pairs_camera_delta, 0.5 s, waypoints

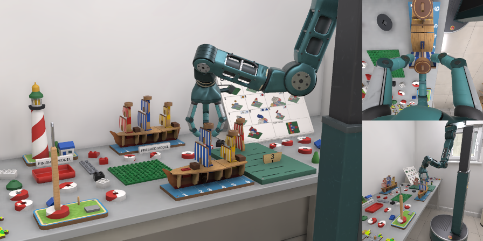R 77 31 1472, 2 97 26, -4 26 -96, 41, tips 0 -29 152, 25 14 152, -25 15 152. Base. Camera 1342, 1 -97 -25

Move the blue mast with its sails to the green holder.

position x=+1 y=+24 z=+7 rotation rx=+0.0 ry=+0.0 rz=+0.3 grip=-15 thumb thumb_x=+0 thumb_y=+8 thumb_z=+0 index index_x=-7 index_y=-4 index_z=+0 middle middle_x=+7 middle_y=-4 middle_z=+0 | base forward=+0 left=+0 turn_left=+0.0
